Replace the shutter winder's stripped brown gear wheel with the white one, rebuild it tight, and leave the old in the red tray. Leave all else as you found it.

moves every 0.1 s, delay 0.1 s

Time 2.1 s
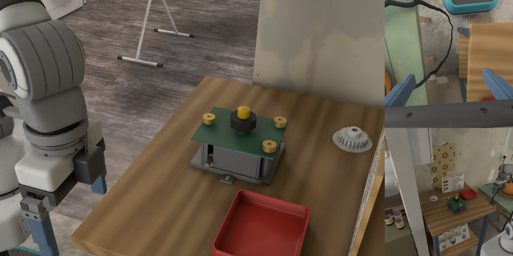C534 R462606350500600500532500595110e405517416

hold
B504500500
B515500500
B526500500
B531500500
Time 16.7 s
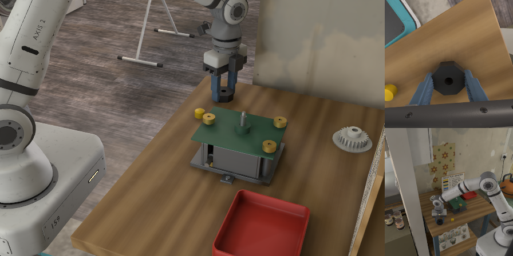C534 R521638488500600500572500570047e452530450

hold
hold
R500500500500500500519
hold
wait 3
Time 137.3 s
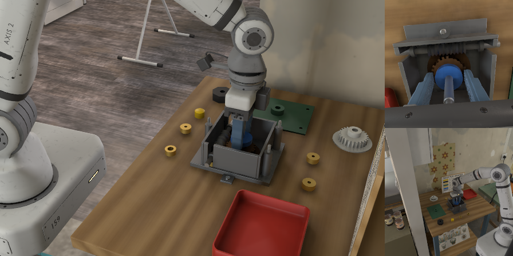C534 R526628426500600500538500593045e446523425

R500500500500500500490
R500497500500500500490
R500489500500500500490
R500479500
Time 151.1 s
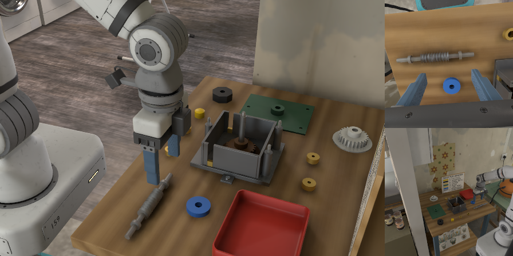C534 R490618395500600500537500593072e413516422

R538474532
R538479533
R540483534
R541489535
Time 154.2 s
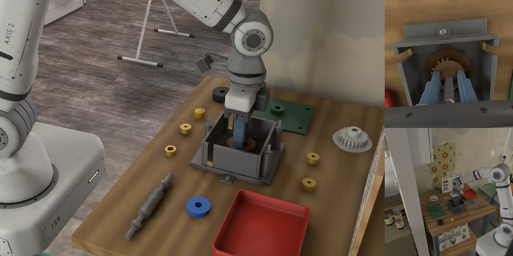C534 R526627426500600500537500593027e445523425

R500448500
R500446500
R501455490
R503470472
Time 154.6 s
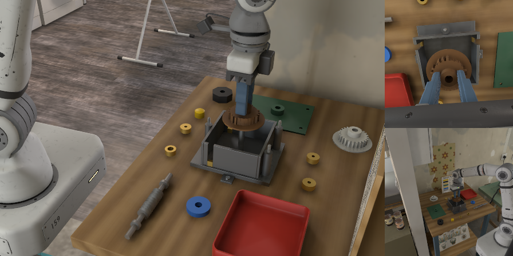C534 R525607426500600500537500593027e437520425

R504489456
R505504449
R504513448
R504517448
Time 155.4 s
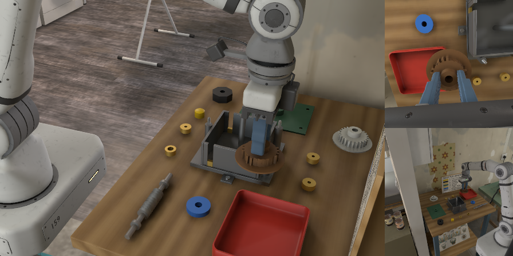C534 R529608389500600501537499593027e444523414

R503526459
R502528470
R501522483
R501511493
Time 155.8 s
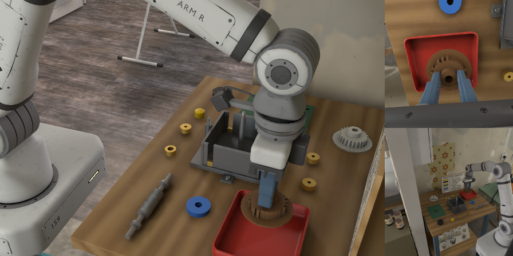C534 R530620371500600501537499593027e452529405

R500502499
hold
hold
R500514501
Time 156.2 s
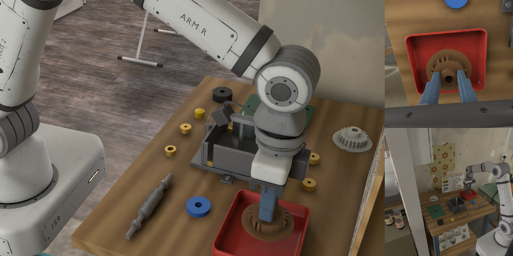C534 R530622370500600500537500593027e452529405

R500528501
R500528500
R499517500
R499508500
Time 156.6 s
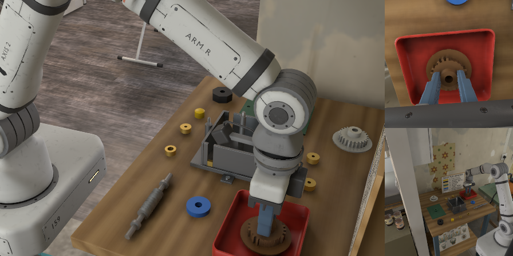C534 R531631370500600500537500593027e455531403

hold
hold
R500500500
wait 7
R500500500500500500517
hold
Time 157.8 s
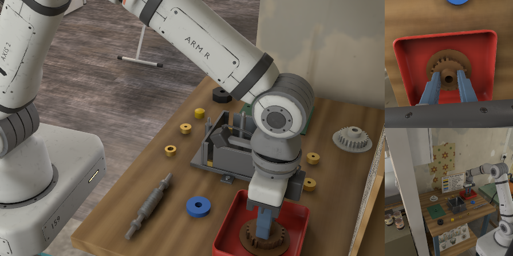C534 R530632370500600500538500593027e455531403

hold
hold
hold
hold
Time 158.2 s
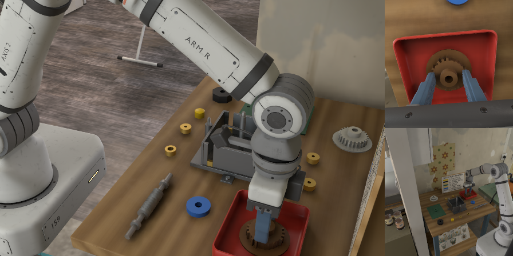C534 R530632370500600500538500593044e455531403

R500498500
R500492500
R502484502
R510473512
R520467523
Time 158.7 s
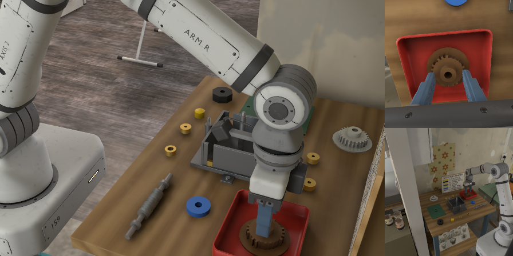C534 R531627371500600500538500593044e454530404

R528469533
R532476537
R533482539
R534487540
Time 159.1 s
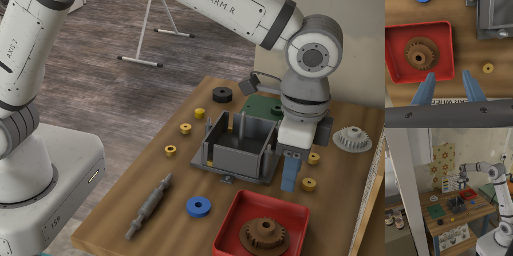C534 R543615385500600500538500593044e457530409

R535494541
R535501542
R535506542
R535508542
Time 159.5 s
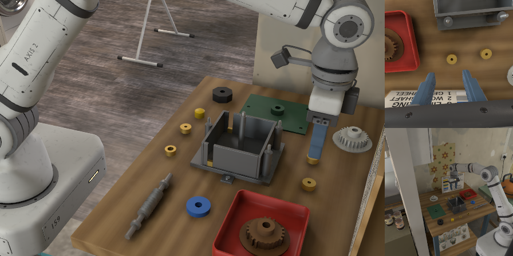C534 R557614402500600500538500593044e466536415

R535509541
R535509541
R535509541
R535509541
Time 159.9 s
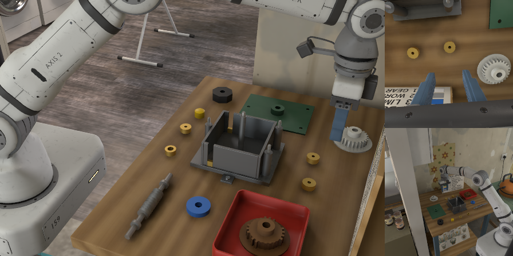C534 R574618422500600500538500593044e482550423

R535510541
R533512539
R526517531
R518519521
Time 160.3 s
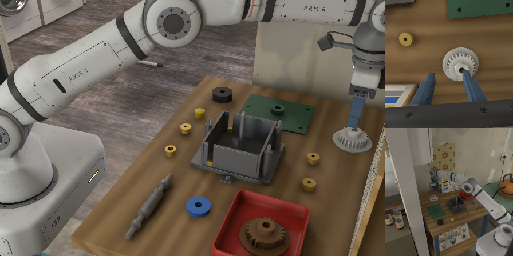C534 R586622436500600500537500593044e492564429

R509512510
hold
hold
hold
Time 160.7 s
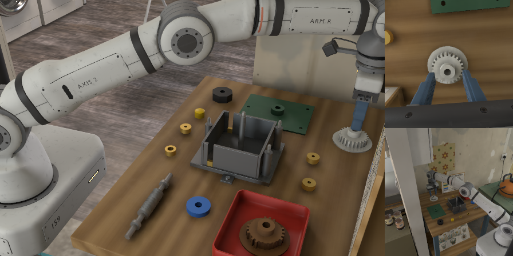C534 R589626440500600500538500593044e497574432

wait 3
R500499500
hold
hold
R500502500
R499512499
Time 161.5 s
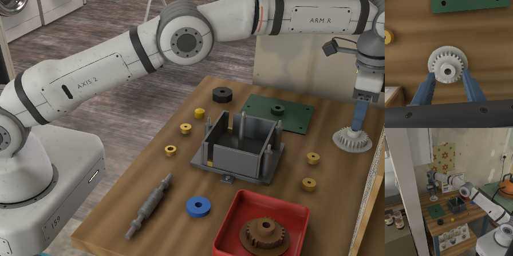C534 R589626440500600500538500593044e497573432

R499521498
R499517498
hold
hold
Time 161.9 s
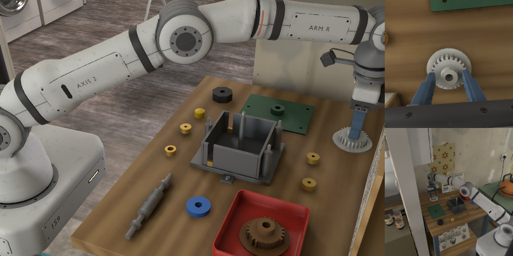C534 R589632439500600500538500593044e497573432

hold
R499500500500501500460
R499500500500501500460
R500500500500500500460
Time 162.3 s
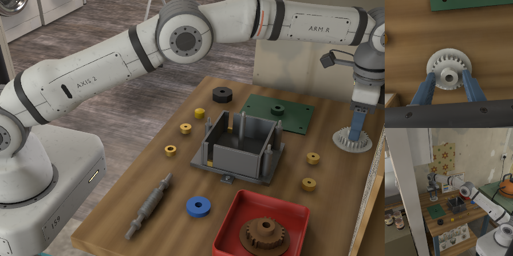C534 R589632439500600500538500593042e497572432

R500500500500500500467
hold
hold
hold
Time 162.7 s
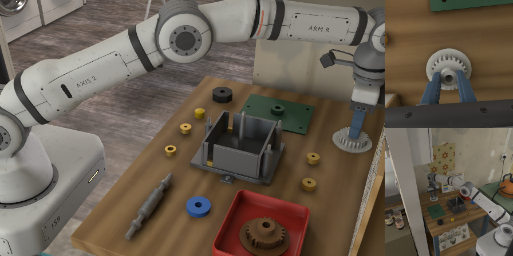C534 R589632439500600500538500592025e497572432

hold
hold
R500500501
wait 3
R500494500
R498486500
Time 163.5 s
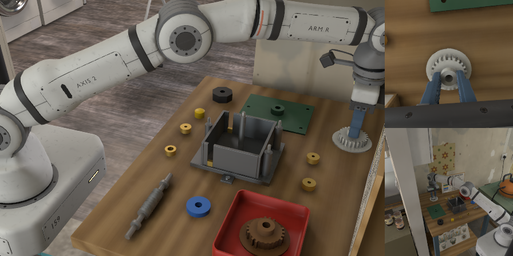C534 R589632440500600500538500592025e497572432

R489473498
R478463495
R467458493
R460462492
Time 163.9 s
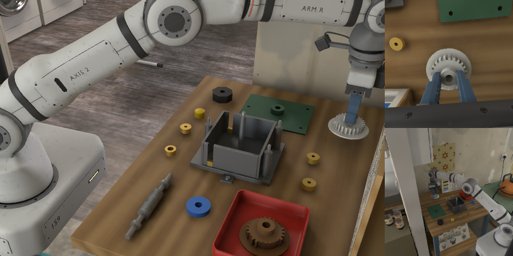C534 R583620438500600500538499592025e492564431

R455466491
R453469490
R451474490
R450479490
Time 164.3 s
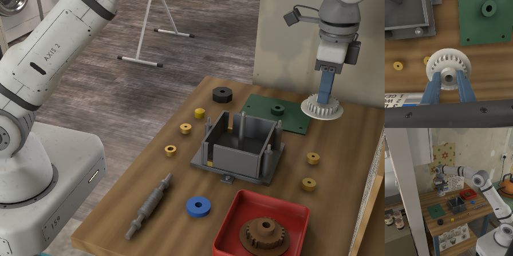C534 R564607434501600501538499592025e474542429

R448482489
R447485489
R446488489
R448493489
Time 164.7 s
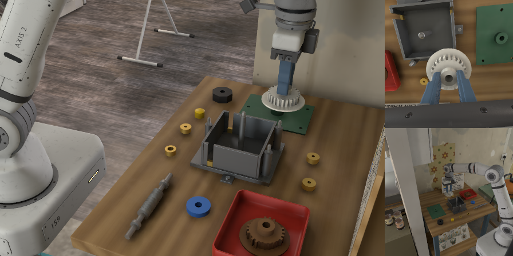C534 R542600430501600501538499592025e453527426

R457503491
R469512494
R485516497
R495515498
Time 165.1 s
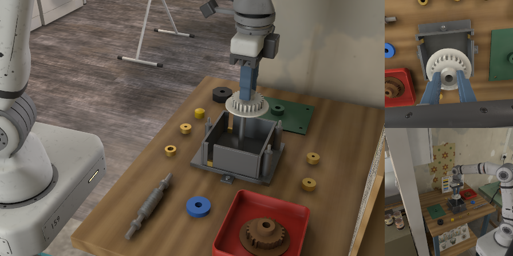C534 R526603426500600500538499592025e436520425

R500514500
R500512500
R500507500
hold
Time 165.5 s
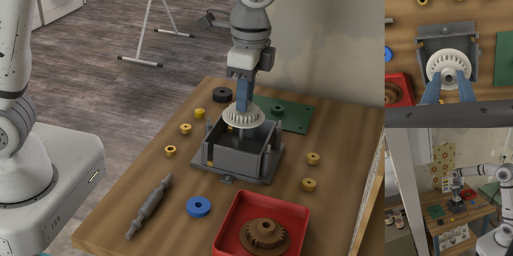C534 R525608426500600500538500592025e438521425

R500500500
hold
R500502500
R500517500
R500534500
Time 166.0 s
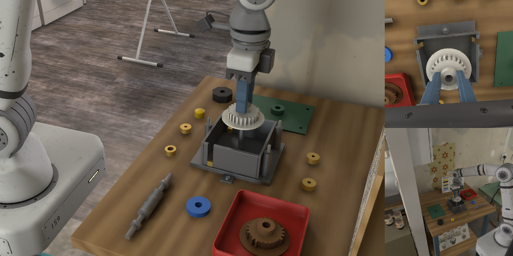C534 R525609426500600500538500592025e438521425

R500544500
R500543500
R499533500
R500521500
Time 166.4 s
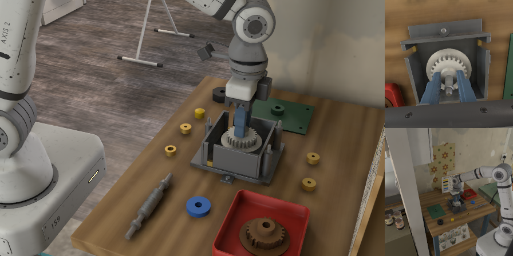C534 R526625426500600500538500592025e444523425

R500510500
hold
hold
R500500500
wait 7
R500500500500500500540
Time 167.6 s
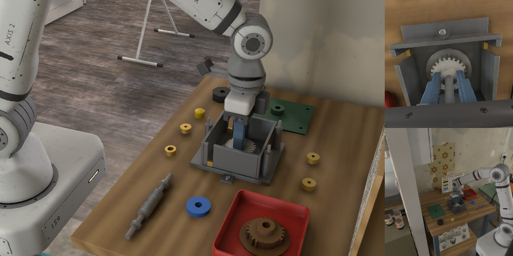C534 R526630426500600500538500592025e447524425

R500500500500500500540
R500500500500500500540
R500500500500500500538
hold
